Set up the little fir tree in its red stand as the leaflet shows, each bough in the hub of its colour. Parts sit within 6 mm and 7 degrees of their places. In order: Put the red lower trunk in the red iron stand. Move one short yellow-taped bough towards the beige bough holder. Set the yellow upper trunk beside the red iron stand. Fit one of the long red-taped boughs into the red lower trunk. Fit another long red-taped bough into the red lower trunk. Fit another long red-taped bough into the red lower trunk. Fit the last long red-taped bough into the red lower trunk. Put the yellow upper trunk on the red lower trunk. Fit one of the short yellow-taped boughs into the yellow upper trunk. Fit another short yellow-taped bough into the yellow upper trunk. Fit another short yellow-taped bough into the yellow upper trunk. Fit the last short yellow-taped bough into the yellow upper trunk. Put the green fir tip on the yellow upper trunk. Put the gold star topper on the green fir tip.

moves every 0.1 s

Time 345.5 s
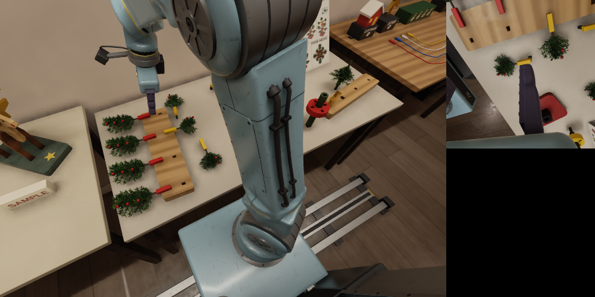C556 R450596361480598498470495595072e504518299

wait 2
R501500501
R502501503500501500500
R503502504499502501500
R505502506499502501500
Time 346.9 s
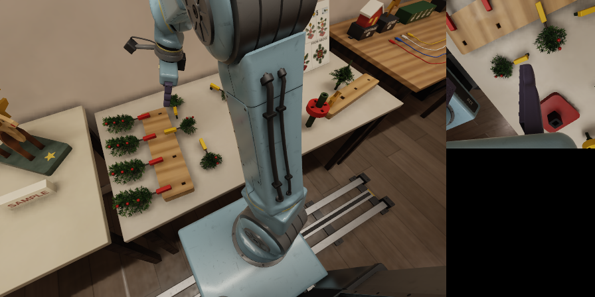C556 R459599371471596496484499599072e506519306

R520506518499508504500e505502510
R522506519499508504500e506502511
R524506520498509505500e507502512
R526507521498510506500e508502513
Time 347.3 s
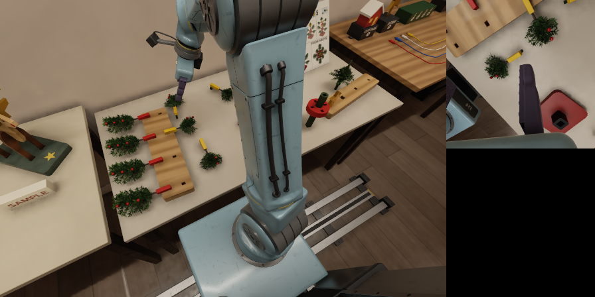C556 R468602379465594498495501600072e508520311

R529507521499510506500e510502513
R531507522500510505500e511503513
R533507522500511505500e512503513
R535507521500512506500e513503513
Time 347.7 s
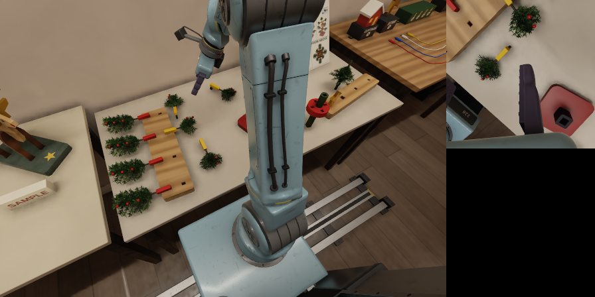C556 R483605390457590503513503599072e513521317

R537507520501512506500e514503512
R539507519501512506500e516503512
R542507519502513506500e517503512
R544507518502513506500e518503511
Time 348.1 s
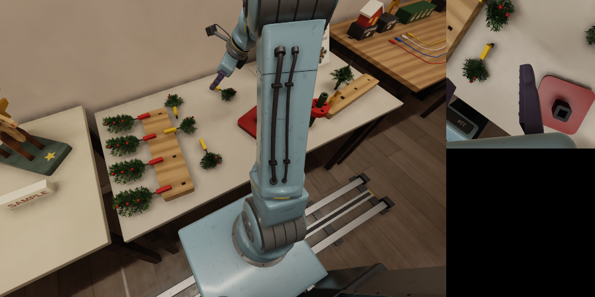C556 R500608398450585513531503595072e520523322

R545507516502514506500e519504510
R548507514502514505500e521504509
R548506512503514505500e521503508
R550506511504514505500e522503507
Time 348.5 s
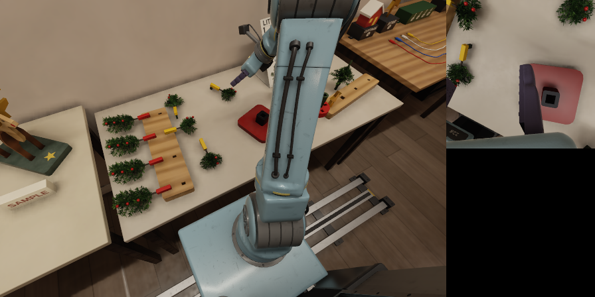C556 R520611404447580527550504587072e529524326

R549506508504514504500e522504505
R551507506503514504500e523504504
R551507503503514503500e523504503
R550506501504514503500e522503502
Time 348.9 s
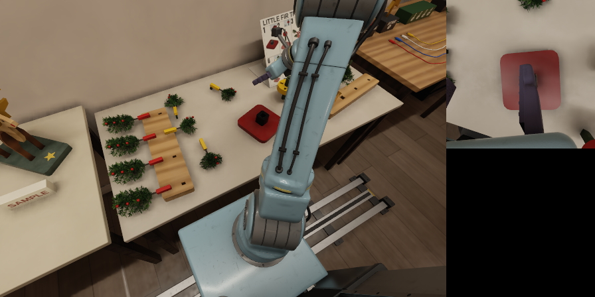C556 R542614407450576542566503575072e538526328

R549505499504514503500e522503500
R549506497503513502500e522504499
R546506495503513502500e521504498
R544505493503513502500e520503497
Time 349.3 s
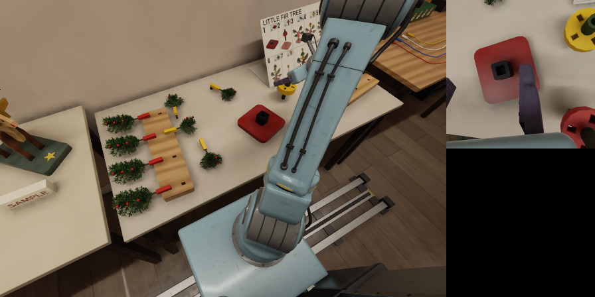C556 R563617406457571555580502560072e548527328

R543505492503512501500e519503497
R542505491503512501500e519503496
R539505490503511501500e517503495
R536505488503510500500e516503495
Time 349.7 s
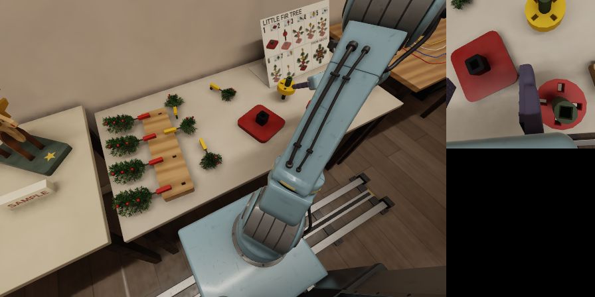C556 R581619402466568565589501545072e556529326

R532504488502509500500e514502495
R530504489502509500500e514502495
R528504489502508500500e513502495
R524503490502507500500e510502495
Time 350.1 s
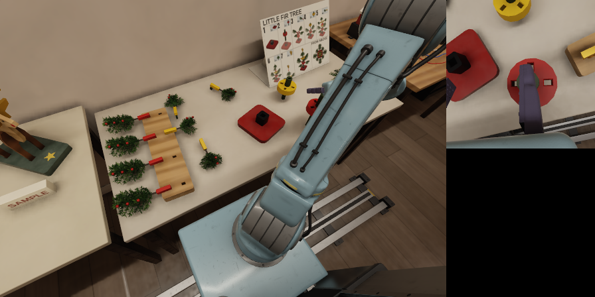C556 R594621397475566571594500533072e562530324

R521502491501506500500e509502495
R517502492501505500500
R513502493501504500500
R510502495500503500500
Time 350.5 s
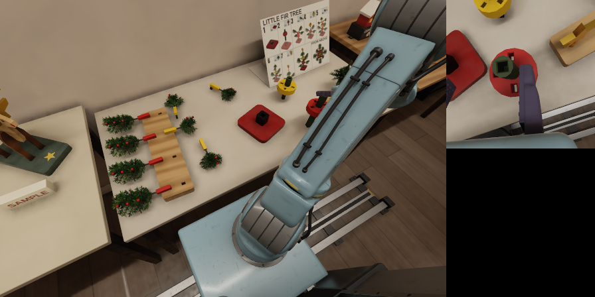C556 R602621393481564574597500525072e565530323

R507501496500503500500
R504500498
hold
hold
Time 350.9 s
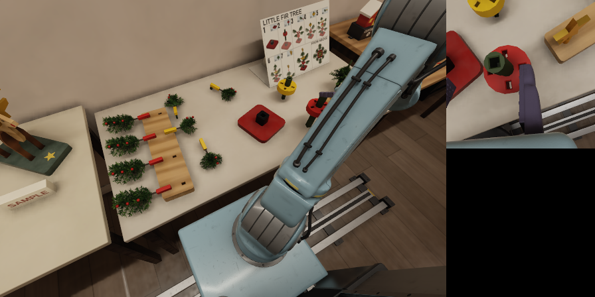C556 R604622392482564575597500523072e566530322

hold
R495506503
R491513506
R489519510
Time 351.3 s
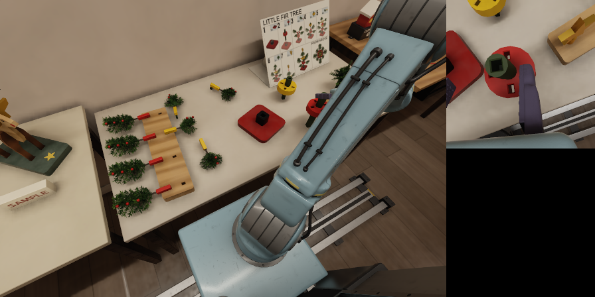C556 R602624393482564575597500523072e566531324

R489523512
R489524512
R491521510
R495512506
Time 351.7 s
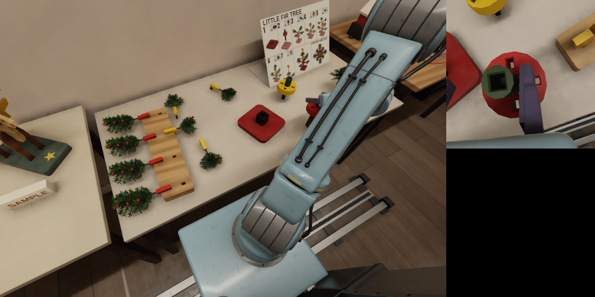C556 R597635398482564575597500523072e568536330

R496507503
R497502501
hold
hold
hold
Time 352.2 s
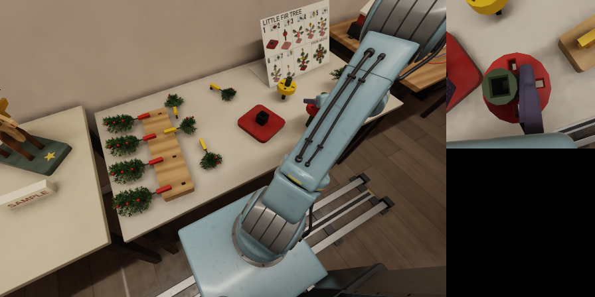C556 R596636399482564575597500523072e568537332

R500500500501501500460
R500500500501501500460
R500500500500500500460
R501500500500499500460
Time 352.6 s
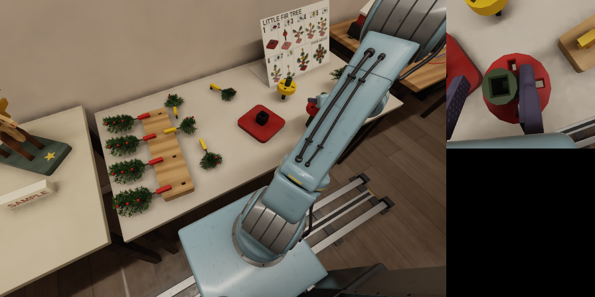C556 R596636399483564575597500522048e568537332

R501500500500500500460
R500500500500500500466
hold
hold
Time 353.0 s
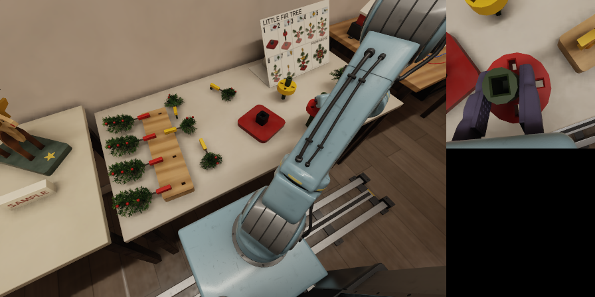C556 R597636399483564575597500523027e568537332

R500498500
R500494500
R500487500
R500479500
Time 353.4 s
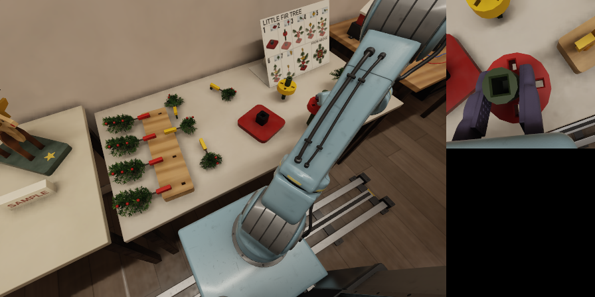C556 R597633399483564575597500523027e567535330

R499473500
R496469500500499500500
R486470501500496500500
R471474503500492500500
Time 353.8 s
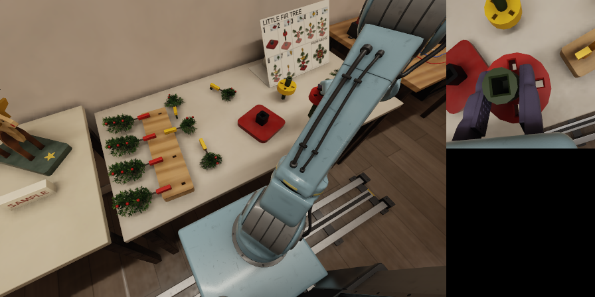C556 R592619399480564574596500527027e561529325

R457480504500488500500e484488488
R448485504500485500500
R444490504500483500500
R442496504500482500500
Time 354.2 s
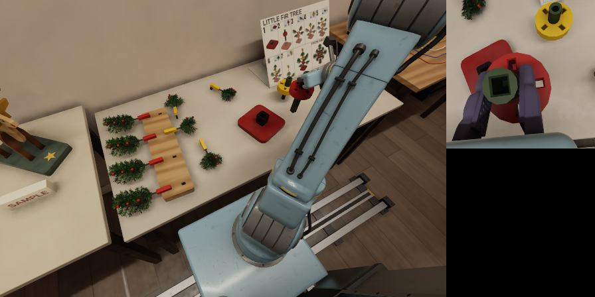C556 R570614401464564568588499548027e553525320

R442500504500482501500
R443504504500483501500
R451506503500486500500
R466505502500490500500
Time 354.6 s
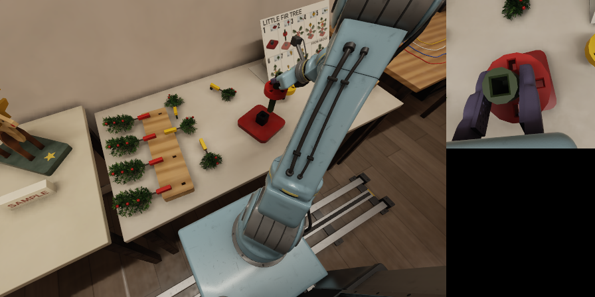C556 R547616403449564558575499567027e548525323

R480503501500494500500
R493501500
hold
hold
hold
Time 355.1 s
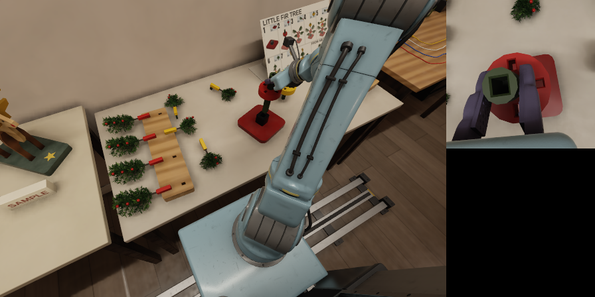C556 R544616403447564556572499569027e547525324

R500502500
R499504500
R498507499500499501500
R498509498
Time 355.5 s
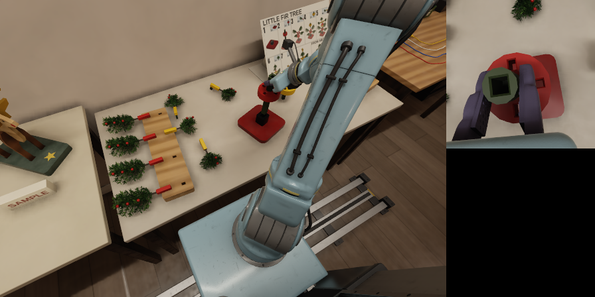C556 R543619403446563556572500570027e548526325

R499509499
R499507499
R499508499
R500511500
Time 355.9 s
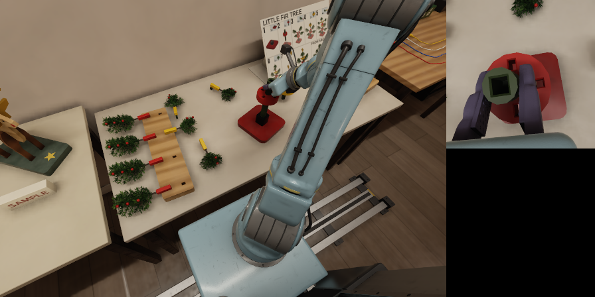C556 R543622402446563556572500570027e549527327

R500514500
R500516500
R500516500
R500515500
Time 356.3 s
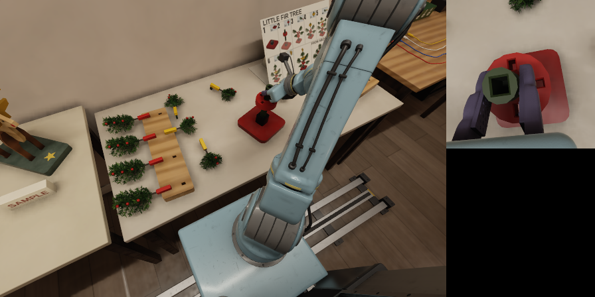C556 R543629402446563555572500570027e551530331

R500509499
R500506500e505503502
R501503500
hold
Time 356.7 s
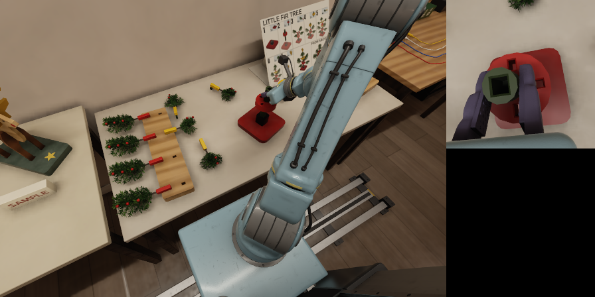C556 R543631403446563556572500570027e553531333

R500503500
hold
R500503500500500499518
hold
hold
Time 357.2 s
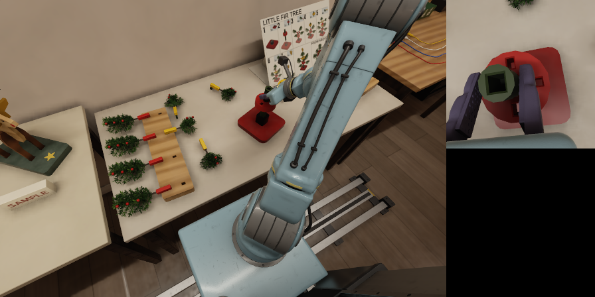C556 R543631402446563556572500570043e553531333

hold
hold
hold
R502498500
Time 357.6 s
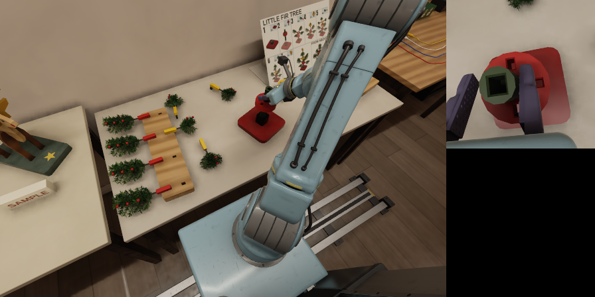C556 R543631402446563556572500570045e553531333

R505494499
R512485494
R517475490
R516465489
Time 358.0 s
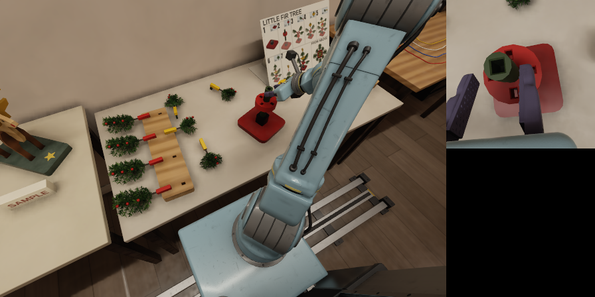C556 R547625400446563556572500570045e553528328

R511457493
R503451498499499500500
R498447503
R494445506500499500500
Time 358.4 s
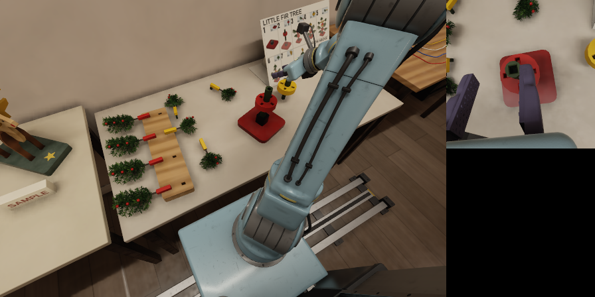C556 R550601399446564555571500570045e546521316

R492447508501499501500
R488456513501498501500
R484470518501497501500
R479498524501496501500
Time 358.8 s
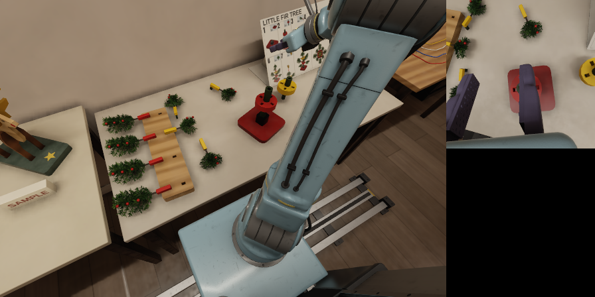C556 R544585405443563554569500573045e541519311

R476523527501496501500
R475537529501496501500
R474541528501496501500e509517536
R474543528501496501500
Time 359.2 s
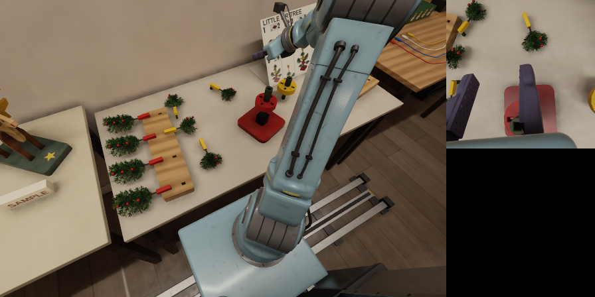C556 R533601418439561550564501577045e544525324

R475543527501496501500
R474543527501496501500
R474543528502496501500
R475543527502496501500
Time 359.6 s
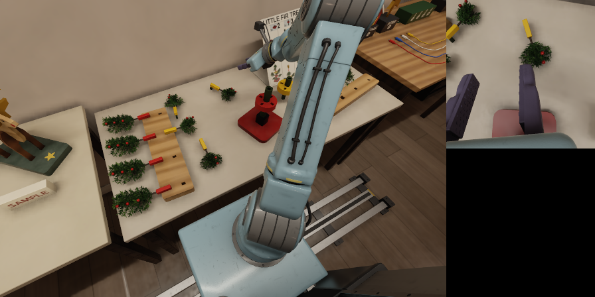C556 R521619430435559547559500581045e546535342

R475543527501496501500
R475543527501496501500
R474543528501496501500
R475543527501496501500
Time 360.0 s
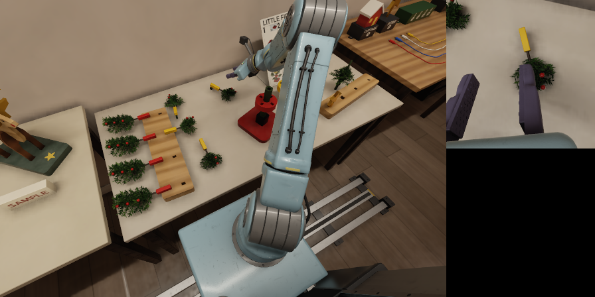C556 R510637442431558544554500584045e545551358

R475543527501496501500
R476542527501496501500
R476540526501496501500
R481532520501497500500
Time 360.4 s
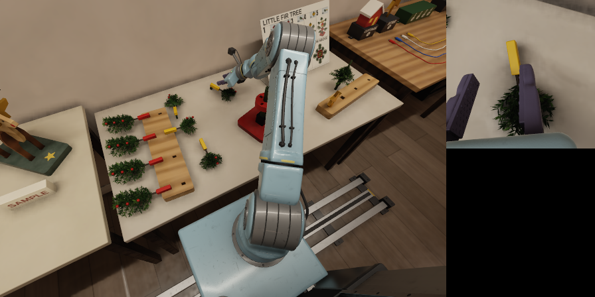C556 R501653452428556540549500587045e541570371

R488522513501498500500
R495510506
hold
R500500500
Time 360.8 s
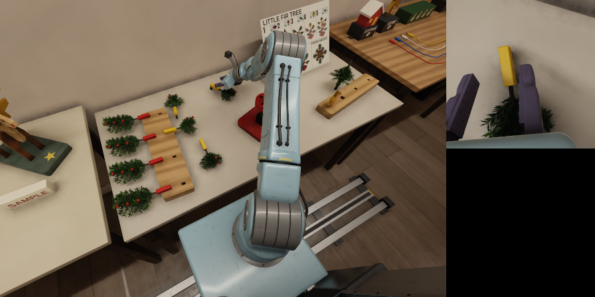C556 R498658456427556539547500588045e539576375

hold
hold
hold
R496505501
R491511501
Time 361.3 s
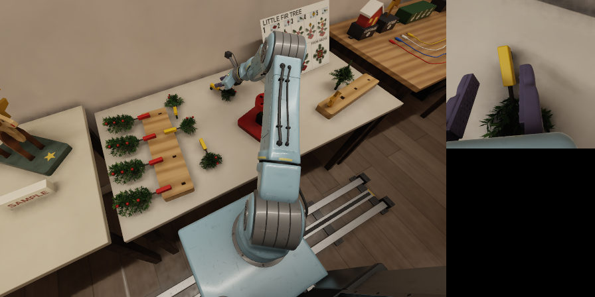C556 R497659456427556539547500588045e538577375

R486517501499501500500
R485518500
R488514499
R493507499
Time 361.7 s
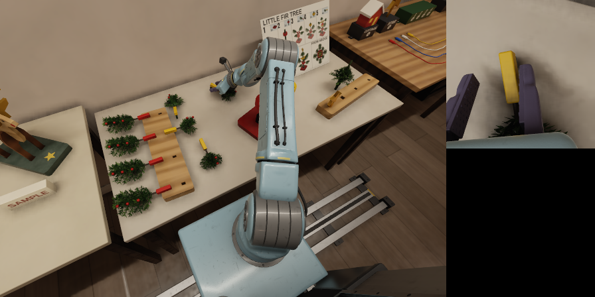C556 R492666456427556539548500588045e536582377

hold
hold
hold
R500500500500500500460
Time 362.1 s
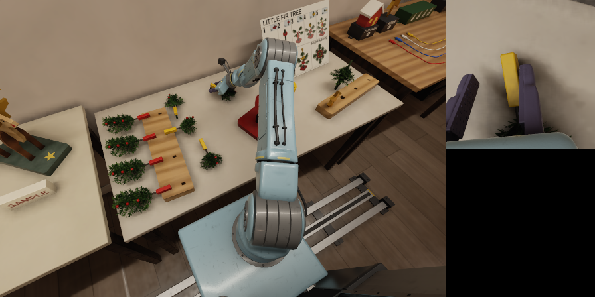C556 R491667456427556540548500588045e535582377

R500500500500500500460
R500500500500500500460
hold
hold
